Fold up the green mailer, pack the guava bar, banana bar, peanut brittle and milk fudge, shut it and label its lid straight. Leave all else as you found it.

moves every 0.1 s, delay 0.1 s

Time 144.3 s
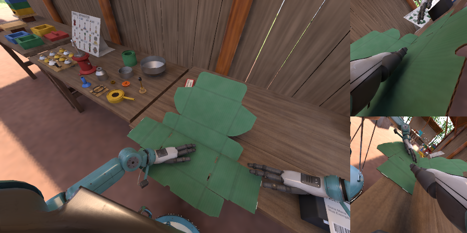C550 R587631276485599504419485556030t555604574i527643597m505653602e616582195 L502646309539592510417539459022t555396575i524363603m504355610e411606249 E520550

R457507521503498503500 L464479482501507501500i502495495m499512508
R456508528504498503500 L453489475503511499500i502493493m500499500
R457507527505499502500 L448497471504512497500m501481486e438444508
R459506526505499502500 L449501472504512497500m501480484e455452494
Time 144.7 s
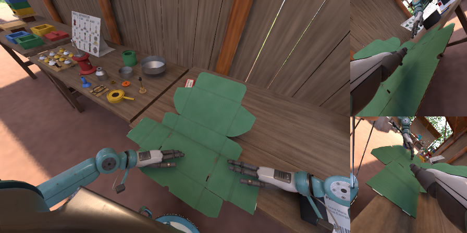C550 R569634284481598508418480553030t555604574i527643597m505653602e611589199 L486640300540591508413541471018t555396575i526358599m503368621e394594247 E520550

R461507525504499502500 L451504474503511497500i501499499m501483485e476468474
R460508526504499503500 L451508471503511495500m500491491e492482458
R458508527505498503500 L451514467503510493500m500495495e502490454
R457508527505498502500 L452521465503509491500e508497460
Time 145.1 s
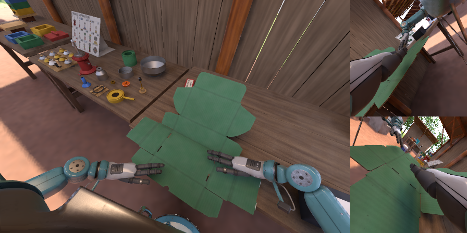C550 R551637295478597514418474551030t555604574i527643597m505653602e601598209 L465642287547588506413547487029t555396575i527357597m504348603e382580238 E520550

R461509525504499502500 L460522468502507492500
R474514516 L478513481501504495500
R488519507501500500500
R498522501
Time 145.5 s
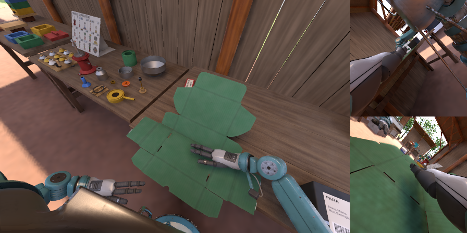C550 R538641304475595517418470548030t555604574i527643597m505653602e591604218 L453648277556583504417556495030t555396575i527357597m504346602e385579225 E520550

R502523499 L500501500
R504523497
R504521497i500501499
R503517497i500497503m500498503
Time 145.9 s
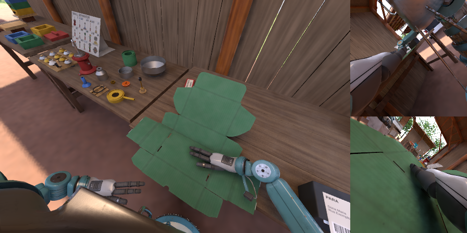C550 R538649304474595519418468548034t555604574i527647592m505658596e589605218 L453648277555583504417556495030t555396575i527357597m504346602e385579226 E520550

Rt501499501i500495506m500497504
Ri500493508m500495507
Ri500495506
Rt501498503i500494507m499494508
Rt501498504i500493508m499493509 L499508502
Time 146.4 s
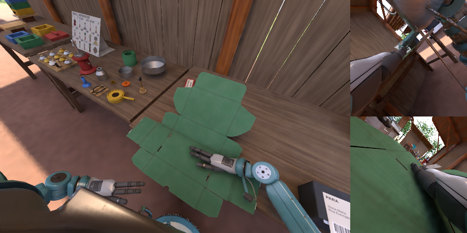C550 R538650304472594520419466548034t555605572i527648590m505659594e588606217 L453648277555583504417556495030t555396575i527357597m504346602e385579226 E520550

Ri500493509m499492510 L497519503500501499500
Rt500498504i500492510m499491511 L499528504500501498500
Ri500492510m499490512 L504532505500500497500
Rt501497504i500492510m499489512 L515522506
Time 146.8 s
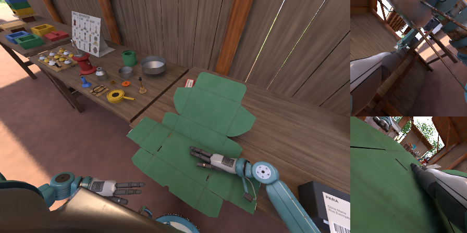C550 R538650304472594520419466548033t555605573i527648591m504659595e588606217 L452653278556582503418557496030t555396575i527357597m504346602e388584228 E520550

Rt501497504i500491511m500489513 L527508506
Rt501497504i500490511m500488514 L533498506e506507507
R504512497i499489513m499488513 L534496506
Ri499488513m499487514 L524489505500500501500
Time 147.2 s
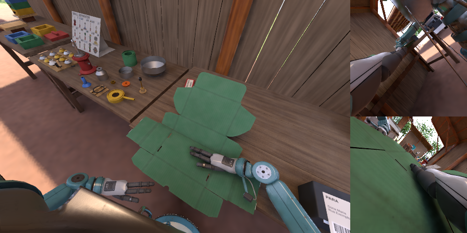C550 R538650305471594520419465547033t555604574i527646593m505657598e588606218 L462661280558581504419558496030t555396575i527357597m504346602e394591231 E520550

Ri499488513m499487514 L510479503500500502500
Ri499487513m499486514 L501473501499500503500
L500471503499499504500
Rm500486514 L503471506500499504500m501499498
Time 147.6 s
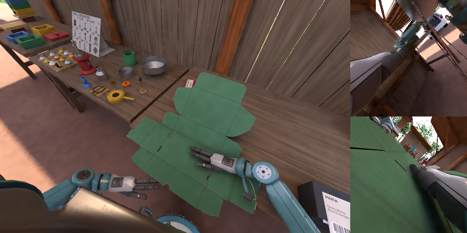C550 R537650305471593521419464547032t555603575i527645595m504656599e588606217 L468655282556583503417556496029t555396575i527357597m504348604e391589232 E520550

Rt501499501m500485514 L505472510500499504500m501498497
L507474513500499504500e484485519
Rt501500500m500485514 L509477517500499505500m500494493
Ri500487512 L512480520500499505500m498492492
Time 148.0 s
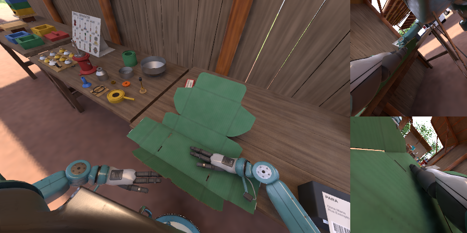C550 R538650305470593521419464547032t555603576i527644596m504654600e588606218 L469643285549587503413549494026t555396575i527357597m506353608e384581237 E520550

Rm500485515 L514483522500499505500m497491490
Rt501500499m500484515 L515488525500498505500m496491490
L515493527499498505500
L515499527499498506500m495494492
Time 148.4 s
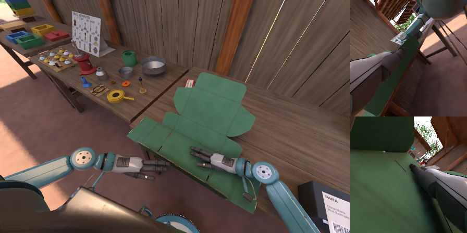C550 R538650305471593522419464547031t556603575i527644596m504655601e588606217 L474636293541591504409541493029t555396575i527357597m507349604e380578250 E520550

Rt500501499i500487513m500484515 L514504526499498507500m494495494
L510505519499498505500
Rt499501500m500483515 L504504510m494497496
Rt500499500i500486513m500483516 Lm495501502
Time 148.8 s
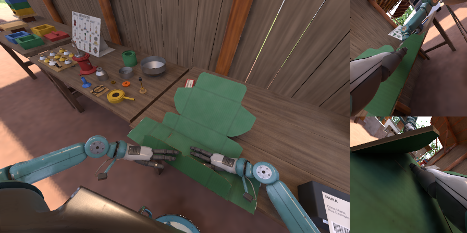C550 R538650305470593522420463547031t557604574i527644596m504654601e588606217 L479636303534594504406534491032t555396575i527357597m506341595e384583261 E520550

Rt499500500 Lm495503503
Rt496501500 Lm495504505
Rt498501500 Lm496504504
Rt495502500 Lm496504504
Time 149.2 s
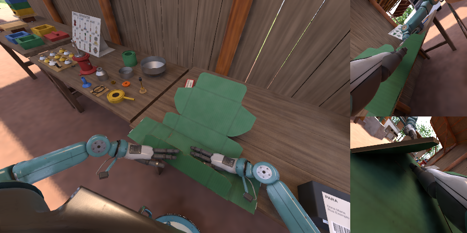C550 R538650305470593522420463547030t557603574i526643597m504654602e588606217 L479636303534594504406534491031t555396575i527357597m504343598e384583261 E520550

Rt501500500 Lm497504504
Rt501500500 Lm498501499
Lm498503502
L498503498500500500500m499499497
